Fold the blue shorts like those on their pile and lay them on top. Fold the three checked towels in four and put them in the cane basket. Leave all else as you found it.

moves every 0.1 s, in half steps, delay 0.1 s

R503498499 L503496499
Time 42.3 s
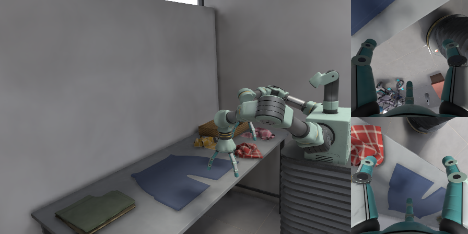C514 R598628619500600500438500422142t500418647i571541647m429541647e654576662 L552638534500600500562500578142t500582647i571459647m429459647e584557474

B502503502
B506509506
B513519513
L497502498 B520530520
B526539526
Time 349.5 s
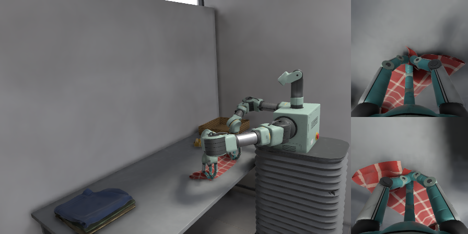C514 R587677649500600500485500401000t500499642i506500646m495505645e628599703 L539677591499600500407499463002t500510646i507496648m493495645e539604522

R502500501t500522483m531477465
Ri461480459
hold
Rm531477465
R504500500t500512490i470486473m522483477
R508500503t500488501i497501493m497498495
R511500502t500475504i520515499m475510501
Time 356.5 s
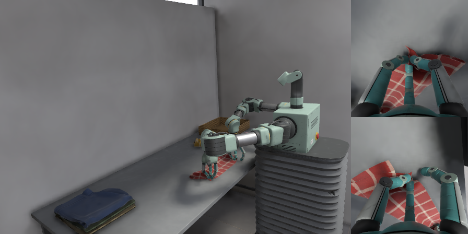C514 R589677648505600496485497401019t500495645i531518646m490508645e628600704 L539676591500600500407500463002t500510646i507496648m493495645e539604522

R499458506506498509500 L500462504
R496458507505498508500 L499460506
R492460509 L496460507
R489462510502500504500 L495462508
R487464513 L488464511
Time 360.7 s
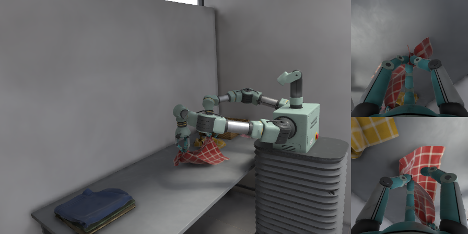C514 R551644678500600500502500400019t500495645i531518646m491508645e622581690 L503644619500600500402500480002t500510646i507495647m493495645e535586556

hold
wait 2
Li470518472
Li503499497
Li509495500
L503496499498500499500i510496499
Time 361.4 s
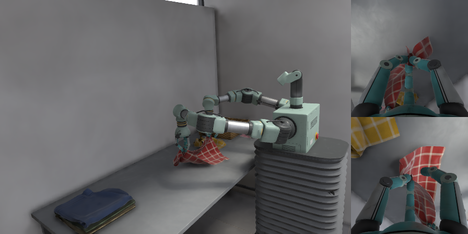C514 R551644678500600500502500400019t500495645i531518646m491508645e622581690 L503644620500600501402500480004t500506645i513492647m495492644e535586556

L503496499i509495499m532524466
Li510494499
Li512493500
Li507493500
hold
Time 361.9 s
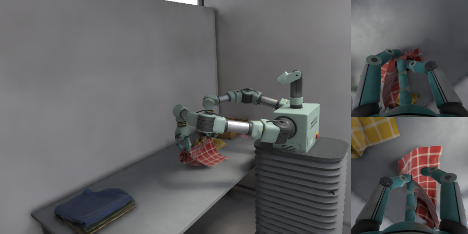C514 R551644678500600500502500400019t500495645i531518646m491508645e622581690 L503644619501600500402501480026t500494637i530485647m522497625e535586556

hold
hold
R505498503500500500500
hold
hold
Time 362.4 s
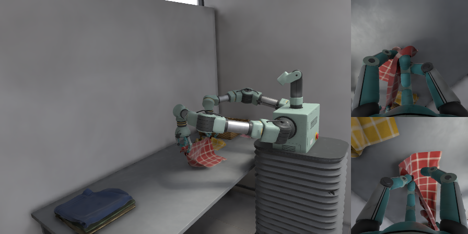C514 R551643678500600500502500400018t500497644i531518646m492510645e622581690 L503644620500600500402500480039t500484629i531482647m528509613e535586556

hold
hold
hold
hold
hold
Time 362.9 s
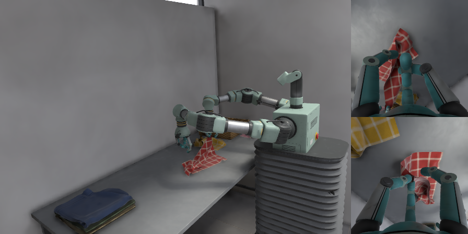C514 R551644678500600500502500400018t500497644i531518646m492510645e622581690 L503644619500600500402500480041t500482627i531482647m529511610e535586556

hold
hold
hold
hold
hold
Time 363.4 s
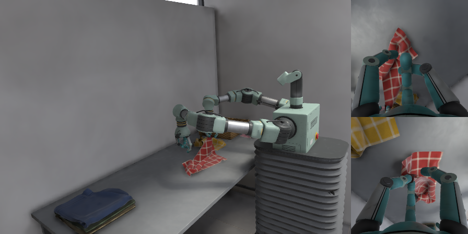C514 R551644678500600500502500400018t500497644i531518646m492510645e622581690 L503644619501600500402500480041t500482626i531482647m529511610e535586556

hold
hold
L505504492t500505505i492505500m490499512
L507508485t500536520i488507500m460479533
L508514479t500543518i497502499m449474534
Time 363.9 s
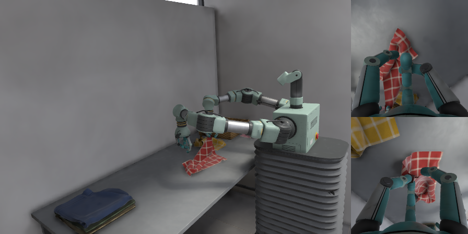C514 R551644678500600500502500400018t500497644i531518646m492510645e622581690 L504645619500600500402500480024t500493636i525485647m523509619e535587555

L508514476t500539511i506497499m450473527
L509516475t500523503m466484511
L509516475t500512500m483493503
L508516476t500505499
L508516476t500503499m497499500
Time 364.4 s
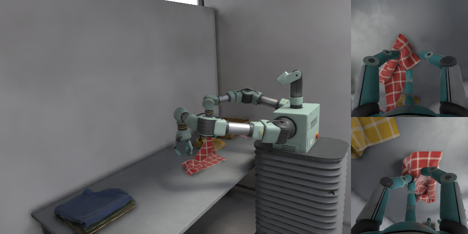C514 R551644678500600500502500400018t500497644i531518646m493510645e622581690 L505648614500600500402500480054t500535646i530483646m470482647e535589550

L508516476
L509516475
L508514476
L508514476
hold
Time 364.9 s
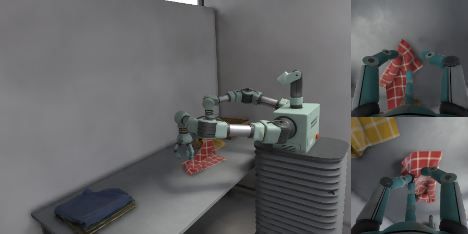C514 R551644678500600500502500400018t500497644i531518646m493510645e622581690 L505652609501600500402500480056t500536646i531482646m469482647e535591545

L505504492
hold
hold
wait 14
L516500501502498497500
L531504500504494490500
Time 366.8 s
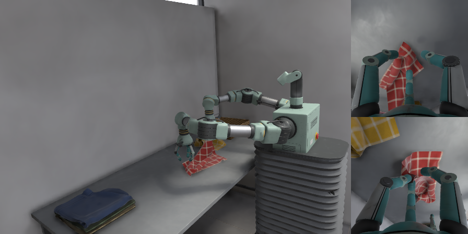C514 R551644678500600500502500400018t500497644i531518646m493510645e622581690 L506653608501600500402501480056t500536646i531482646m469482647e535592543

L547514501505490484500e500514488
L554522501507486478500e498520492
L553534502508484476500
L547542504509484475500
L535552505509484475500
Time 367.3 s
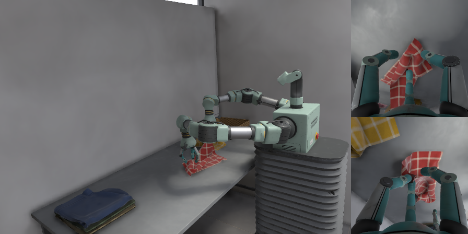C514 R552644678500600500502500400018t500497644i531518646m493510645e622581690 L515658609514599505405515472056t500536646i531482646m469482647e535596540

L525558506509484475500
L514558504507486478500
L508552503504490482500
L503534502
L503516502501498494500
